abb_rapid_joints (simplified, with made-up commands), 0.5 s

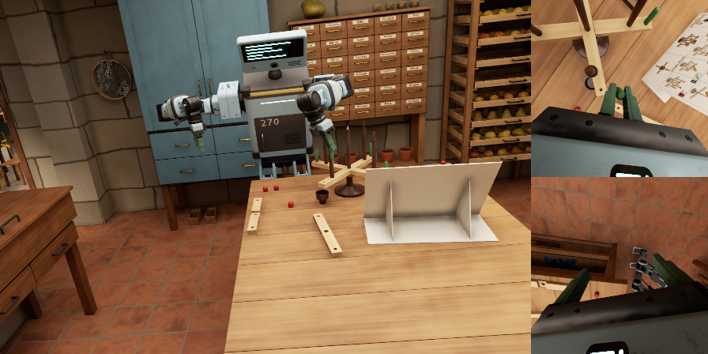R joints 11 87 27 135 99 -102 -65, 313 -395 1027, 0 0 -100, -94 -34 0, 110. L joints 127 10 -104 48 -88 105 -31, 633 194 1064, -4 37 -93, 91 39 11, 13. Torso joints 437. Base. Camera 2178 2 1567, -93 -5 -36, -1 99 -11
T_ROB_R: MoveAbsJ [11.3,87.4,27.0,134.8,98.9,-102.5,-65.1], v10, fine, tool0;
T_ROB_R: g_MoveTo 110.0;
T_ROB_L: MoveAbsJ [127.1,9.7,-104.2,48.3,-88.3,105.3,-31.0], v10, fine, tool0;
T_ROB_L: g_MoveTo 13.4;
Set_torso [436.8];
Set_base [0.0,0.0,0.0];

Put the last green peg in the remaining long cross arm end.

T_ROB_R: MoveAbsJ [11.3,87.3,27.0,134.8,98.9,-102.5,-65.1], v10, fine, tool0;
T_ROB_L: MoveAbsJ [120.4,7.1,-105.9,50.7,-90.1,101.5,-41.2], v200, fine, tool0;
T_ROB_L: g_MoveTo 0.3;
Set_base [0.1,0.2,0.0];
